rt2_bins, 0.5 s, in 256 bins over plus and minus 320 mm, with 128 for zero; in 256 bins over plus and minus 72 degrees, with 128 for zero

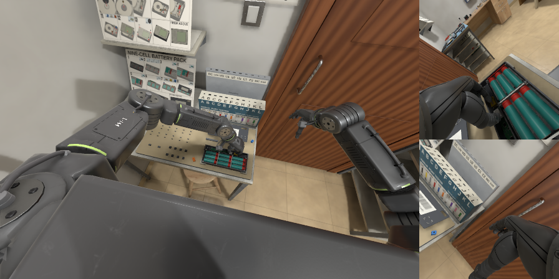R 526 -264 214, 0 0 -100, 99 14 0, 81, tips 13 -10 103, 18 89 104, 3 89 105, -11 90 102, -24 88 86. L 439 -44 41, 0 13 -99, 0 99 13, 14, tips 13 -20 105, 13 -58 105, 5 -36 62, -8 -34 55, -18 -32 50. Base. Head 12 60. Camera 118 12 695, 49 11 -87, 21 -98 0

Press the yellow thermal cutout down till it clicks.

0 128 128 128 128 128 128 0 128 128 128 128 128 128 128 128 128 128 128 128 128 128 128 132 132 139 136 128 152 164 128 131 128 128 123 128 128 128 128 128 128 128 128 128 128 128 128 128 128 128
